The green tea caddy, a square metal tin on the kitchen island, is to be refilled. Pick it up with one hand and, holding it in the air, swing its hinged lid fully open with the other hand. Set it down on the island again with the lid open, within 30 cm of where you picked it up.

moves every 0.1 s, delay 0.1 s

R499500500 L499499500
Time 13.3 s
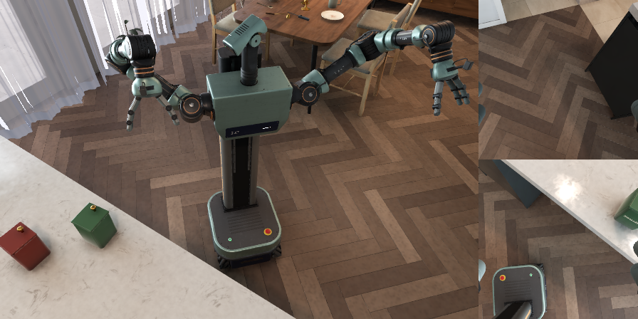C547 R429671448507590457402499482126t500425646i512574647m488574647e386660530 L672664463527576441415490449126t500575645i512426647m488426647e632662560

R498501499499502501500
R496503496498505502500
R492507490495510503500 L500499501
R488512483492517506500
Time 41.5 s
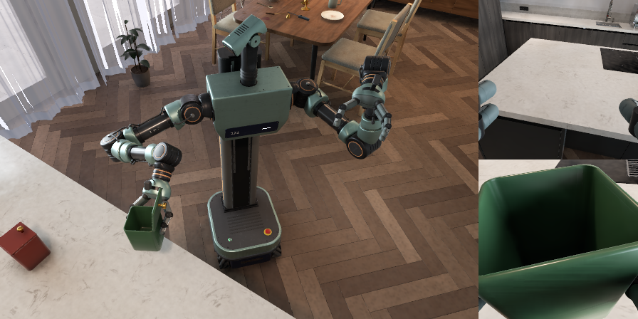C547 R424721383473548416405501532087t500448647i512552648m488553647e378716476 L582648417464525410407499537109t500564646i512438647m488438647e615711468

R466515506500517500500e489430512 Le500501499
R465516506500518500500e499420505
R467520505501518499500
R472522504501517499500
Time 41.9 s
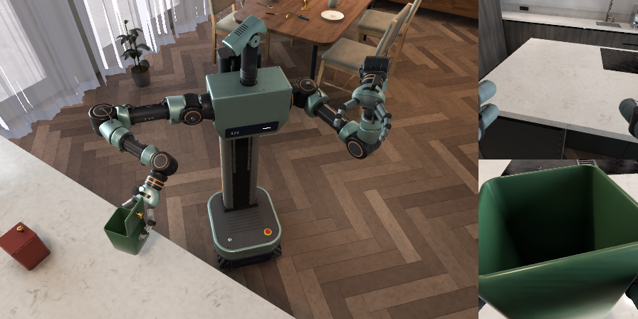C547 R409729385453548426416502555087t500448647i512552648m488553647e376688478 L582648417464525410407499537109t500564646i512438647m488438647e615711468

R476526503500516500500
R484531502500512500500
R491533501501507500500
R497525502
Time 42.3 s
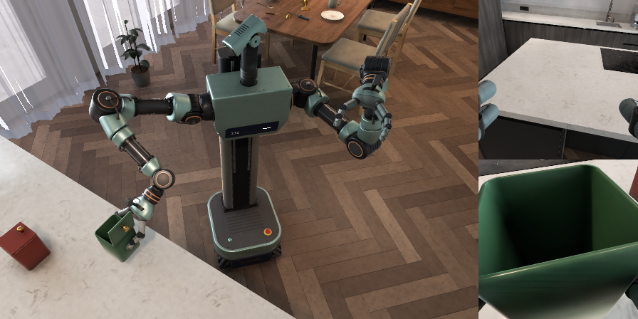C547 R401744385440548436427501569087t500448647i512552648m488553647e388668466 L583648417464525410407499537109t500564646i512438647m488438647e615711468

R499516503
R500510503
R501507502
R501505502
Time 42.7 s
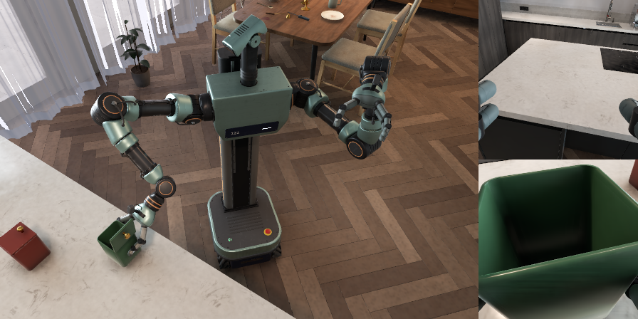C547 R400750385440549436428501569087t500448647i512552648m488553647e392667461 L582647417464525410407499537109t500564646i512438647m488438647e615711468

R501503501
R500502501
R500502502
R500503502
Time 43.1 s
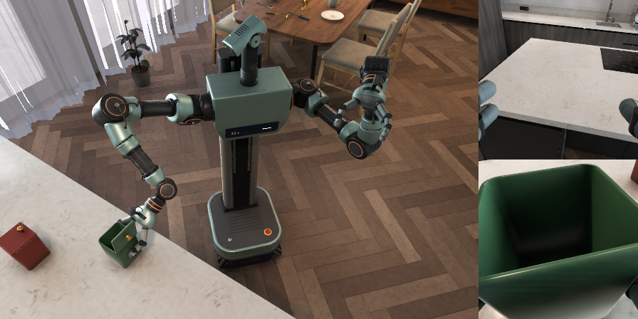C547 R400752385440548436428501569087t500448646i512552648m488553647e393667460 L583648417464525410407499537109t500564646i512438647m488438647e615711468

R501504501
hold
hold
hold
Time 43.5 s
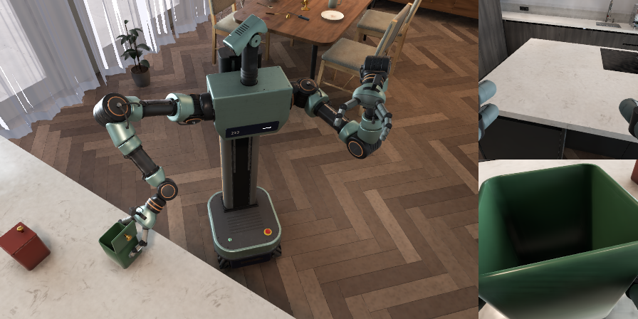C547 R401752385440548436428501569087t500448646i512552648m488553647e395666459 L583648417464525410407499537109t500564646i512438647m488438647e615711468

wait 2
Ri500494500m500481500
L499499500
hold
L499499500
hold
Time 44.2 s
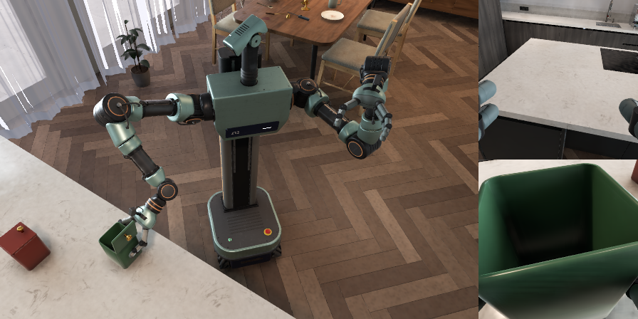C547 R401752385440548436428501569087t500449646i512552647m488553647e395666459 L583648417464525410407499537109t500564646i512438647m488438647e615711468

hold
R500504503t500517499i500495501m500485501
Rt500506500i500498500m500495500
Rt500499500i500501500m500501500
R500504503t500498500i500502500m500502500
Rt500497500i500504500m500503500
Rt500496500i500505500m500504500
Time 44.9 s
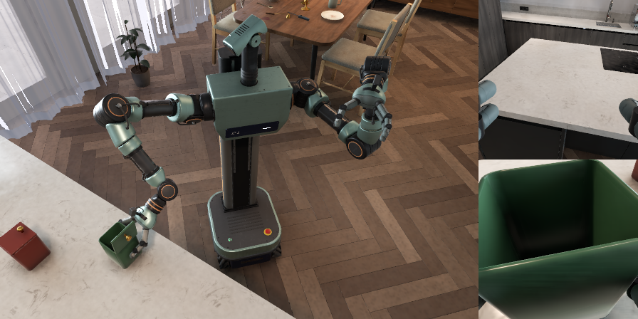C547 R401753385440548436427501569090t500447646i512553647m488555647e395667458 L583648417464525410407499537109t500564646i512438647m488438647e615711468

Rt500488500i500512500m500511500
Ri500509500m500508500
Rt500491499i500506499
R501498502
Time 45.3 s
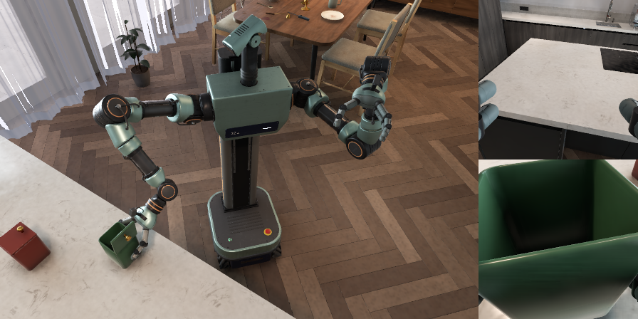C547 R401753385440549436428501569109t500437646i512563648m488563647e394667458 L582648417464525410407499537109t500564646i512438647m488438647e615711468

R502497505
R504494509
R510488516501500499500
R517480523502499498500m500501499
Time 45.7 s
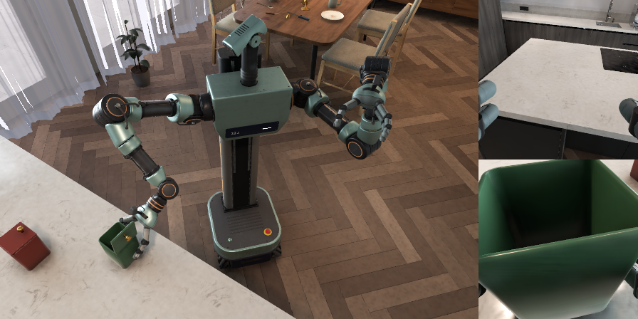C547 R402752388440549437427501569113t500434646i512564647m488564647e393667461 L582648417464525410407499537109t500564646i512438647m488438647e615711468

R524471526503498496500
R528464526505498495500
R529461522506498495500
R528461518507497495500 L502500501
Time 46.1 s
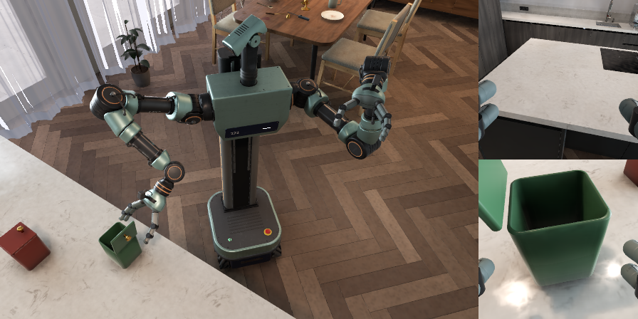C547 R411741397444555438426501567114t500434645i512565647m488565646e391662468 L582647417464525410407499537109t500564646i512438647m488438647e615711468

R522469512506498495500
R514481507503499496500
R506491503
hold
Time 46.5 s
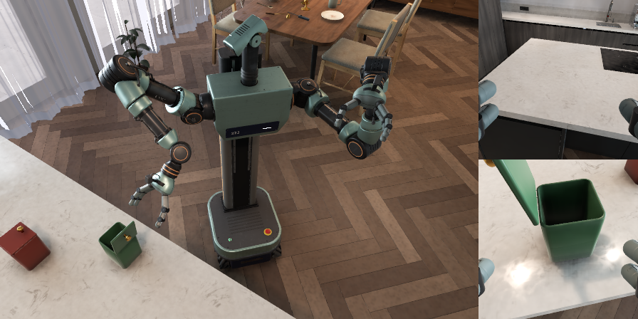C547 R422728402450563441424501565114t500433645i512565647m488565646e404641478 L583648417464525410407499537109t500564646i512438647m488438647e615711468

hold
hold
hold
hold
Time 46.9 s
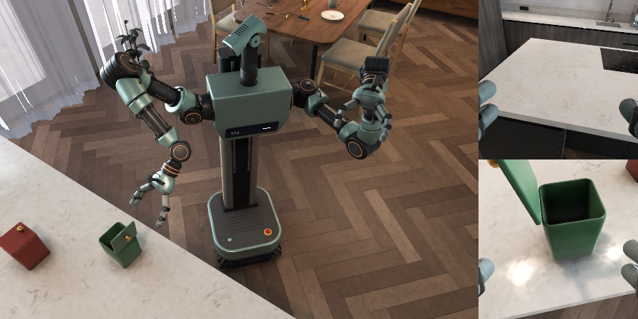C547 R422728402450564441424502565114t500433645i512565647m488565646e403641478 L583648417464525410407499537109t500564646i512438647m488438647e615711468

hold
R500499501501500500500
hold
hold
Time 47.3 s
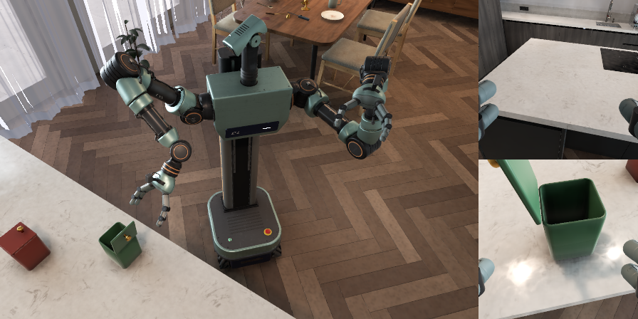C547 R422728402451564441424501565114t500433645i512565647m488565646e404641478 L583648417464525410407499537109t500564646i512438647m488438647e615711468

R500499501
hold
hold
hold
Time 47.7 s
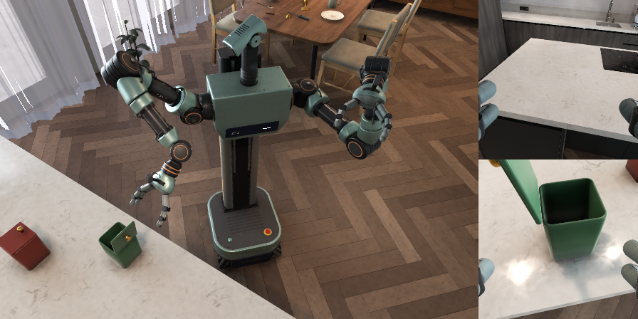C547 R422728402450564441424501565114t500433645i512565647m488565646e405640478 L583648417464525410407499537109t500564646i512438647m488438647e615711468

hold
hold
hold
hold
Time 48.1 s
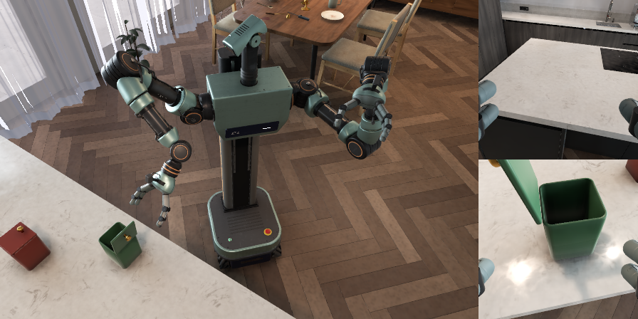C547 R422728402450564441424501565114t500433645i512565647m488565646e405640478 L583648417464525410407499537109t500564646i512438647m488438647e615711468

hold
hold
hold
hold
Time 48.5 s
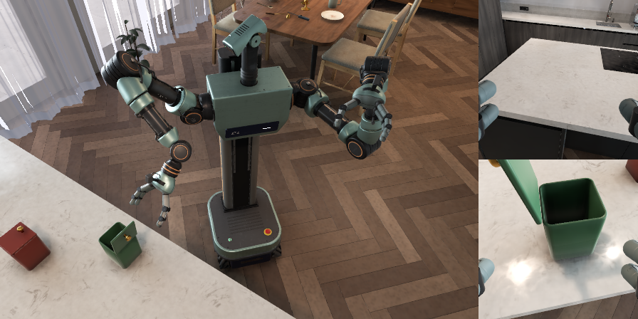C547 R422728402450564441424501565114t500433645i512565647m488565646e405640478 L583648417464525410407499537109t500564646i512438647m488438647e615711468

done
